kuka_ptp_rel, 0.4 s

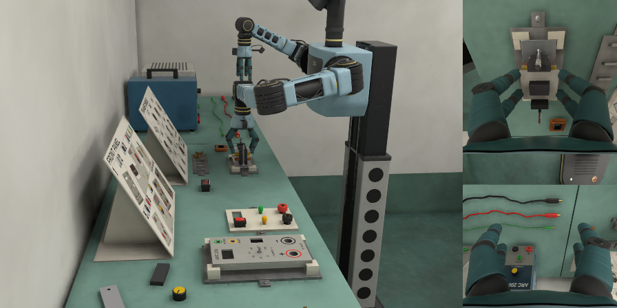R joints -63 77 89 119 98 -115 -72, 313 -456 266, 0 0 -100, 0 100 0, 112, tips 19 -66 131, 19 66 131, -19 66 131, -19 -66 131. L joints 81 22 -95 108 -101 85 85, 377 8 72, 0 0 -100, 100 -3 0, 53, tips 19 34 131, 19 -35 131, -19 -35 131, -19 35 131. Torso joints 732. Base. Camera 608 1778 635, -10 -94 -31, -99 11 1

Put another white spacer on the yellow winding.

R: PTP_REL {A1 -0.03, A2 0.09, A3 -0.03, A4 -0.09, A5 -0.01, A6 0.03, A7 0.00}
L: PTP_REL {A1 -0.14, A2 -0.05, A3 -0.07, A4 -0.15, A5 -0.12, A6 -0.09, A7 -0.07}
L: GRIP(37.6)
